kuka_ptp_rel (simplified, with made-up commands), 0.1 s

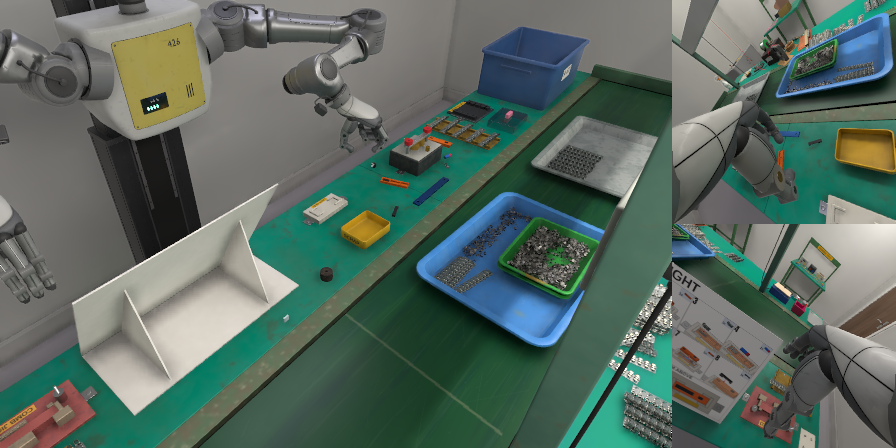R joints 9 134 -28 130 88 -20 44, 494 -501 1051, 0 0 -100, 100 0 0, 104, tips 9 -10 133, 25 112 135, 7 113 135, -11 113 131. L joints 67 63 -70 135 54 -112 121, 557 259 947, -5 8 -100, -75 -66 -1, 28, tips 14 -19 124, 17 -78 124, 6 -47 80, -11 -43 72. Torso joints 669. Base. Camera 1193 -588 1552, -51 59 -62, 76 65 0

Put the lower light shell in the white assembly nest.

R: PTP_REL {A1 -0.21, A2 -0.08, A3 -0.14, A4 0.10, A5 -0.76, A6 0.24, A7 0.57}
L: PTP_REL {A1 1.09, A2 0.27, A3 -2.70, A4 -0.89, A5 1.57, A6 -0.05, A7 4.02}
L: GRIP(19.8)
L: SET_thumb({thumb_x -0.8, thumb_y 2.5, thumb_z 1.3})
SET_torso({t1 1.9})
